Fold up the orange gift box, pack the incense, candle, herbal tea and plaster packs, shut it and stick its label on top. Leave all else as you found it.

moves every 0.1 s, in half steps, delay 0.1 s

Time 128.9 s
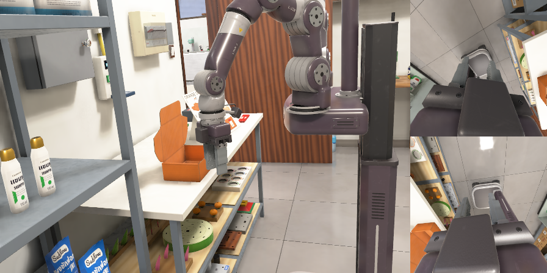C515 R624571693499600500596501473042e611461650 L497587483500600500449500586042e536476506

B503491500
R500500502 B505484500
B508477500
B510471500
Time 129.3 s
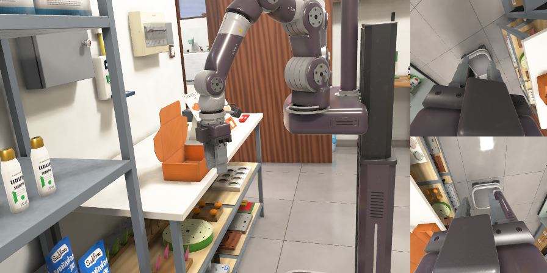C515 R624570696500600501596501473042e611461654 L497587486500600500449500586042e536476510

B512465500
B513459500
B515455500
B517450499
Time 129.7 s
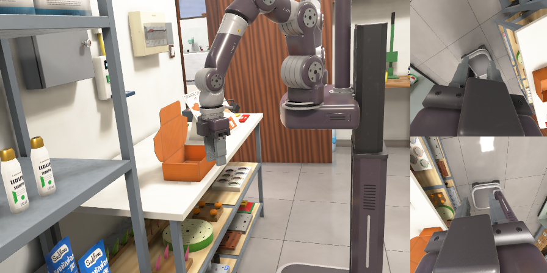C515 R624570713500600500596501473042e612461670 L498587503500600500449500586042e536476526

B518445499
B519442500
B520439500
B521436500
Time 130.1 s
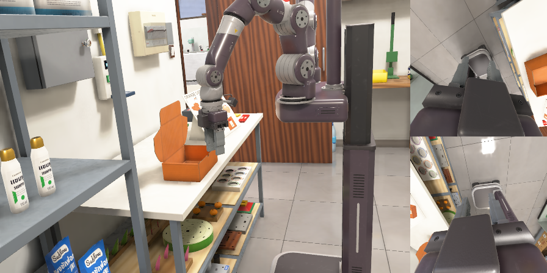C515 R625570738500600500596501473042e612461694 L498587528500600500449500586042e536476551

B522434500
B523432500
B523432500
B522433500
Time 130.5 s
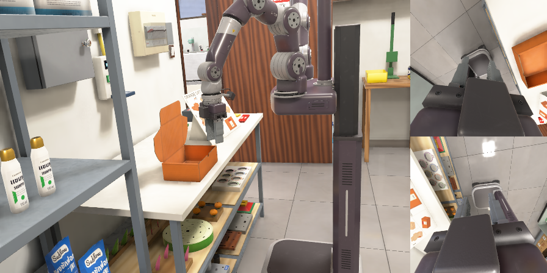C515 R625570768500600500596501473042e613461725 L498587558500600500449500586042e537476582

B522433499
B522434499
B522436500
B520439500
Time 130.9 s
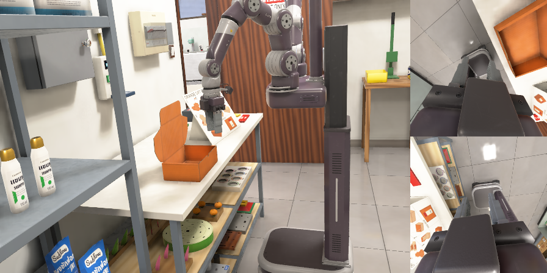C515 R626570796500600500596501473042e613461756 L499587586500600500449500586042e537476613

B519443500
B518447500
B516451500
B515455500
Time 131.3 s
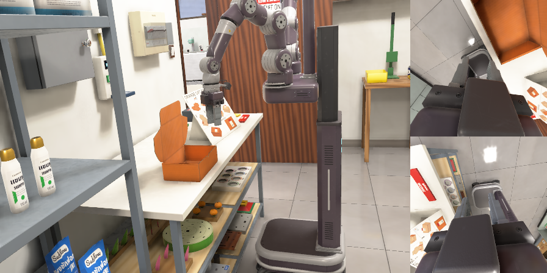C515 R626571827500600500596500473042e614461783 L499587617500600500449500586042e538476640

B513461500
B511467500
B509473500
B507478500
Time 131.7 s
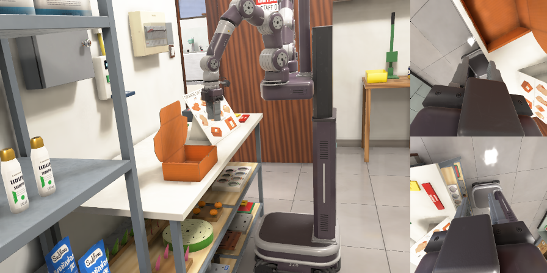C515 R627571846500600500596500473042e614461802 L500587636500600500449500586042e538476658

B505485500
B503492500
hold
hold
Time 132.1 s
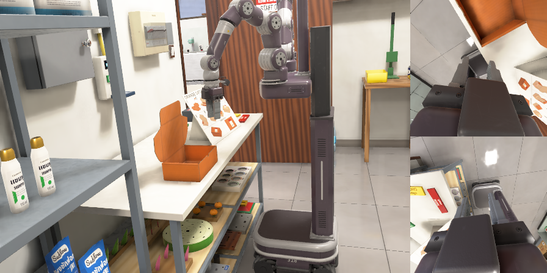C515 R627571853500600500596500473042e614461809 L500587644500600500449500586042e538477666

hold
hold
hold
hold
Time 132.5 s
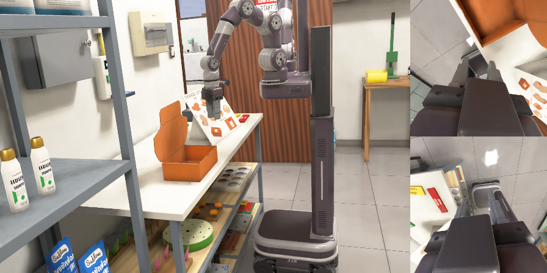C515 R627570853500600500596501473042e614461809 L500587643500600500449500586042e538476666

B502495502
B505489505
B505487506
hold
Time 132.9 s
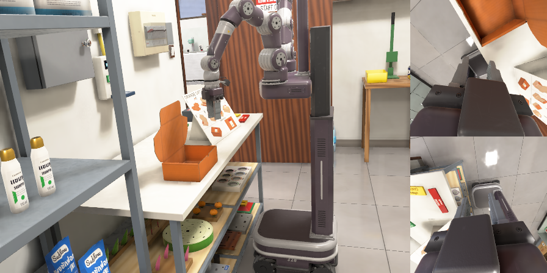C515 R626570854499600501596501473042e613461812 L500587644500600500449500586042e538476668

hold
hold
hold
hold
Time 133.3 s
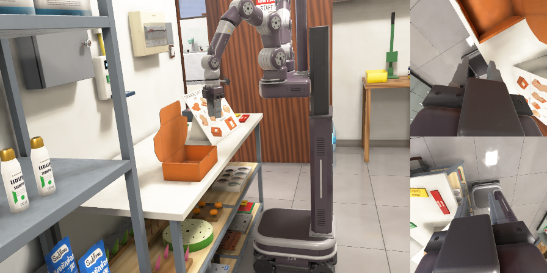C515 R625571858500600500596500474042e613461814 L501587646500600500448500586042e539477669

hold
L500498508500500500540
L503502530500500500540
L506506556500500500540
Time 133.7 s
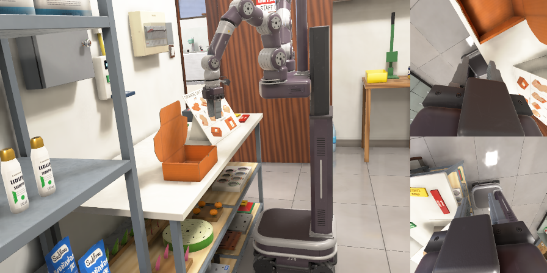C515 R625571858500600500596500474042e613461814 L501587646500600500448500586044e539476669

L510508588502496498500
L515512613504490498500
L517512623506488498500
L520512625508486496500
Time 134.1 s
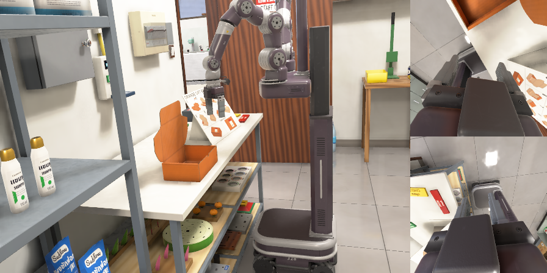C515 R625570857500600500596500474042e613461814 L503589664501600500445500584084e540475678

L521510623510486496500
L523510623510486496500
L525510621510486496500
L527508621510486496500
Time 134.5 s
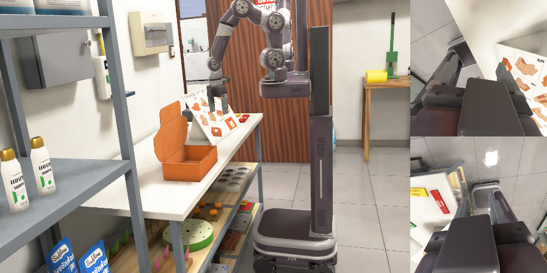C515 R625571858500600500596500474042e613461814 L507591692504600504437499577084e540474690

L531506621510486496500
L535506621510486496500
L537506618510486494500
L539506618510486494500
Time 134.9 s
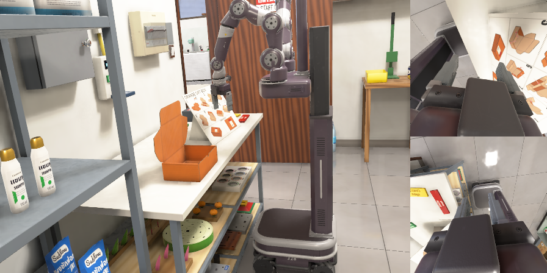C515 R625571858500600500596500474042e613461814 L514593718506599509429498570084e540474702

L539506618510486496500
L541506616512486495500
L543508614512486493500
L543508616510486494500
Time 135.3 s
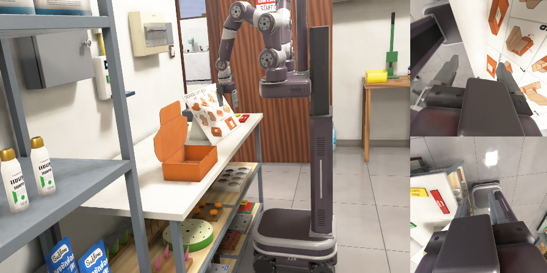C515 R625571858500600500596500474042e613461814 L522595744507599514421497562084e542477715

L541508616510486494500
L539510616510486494500
L537512616510486496500
L537512618510486496500
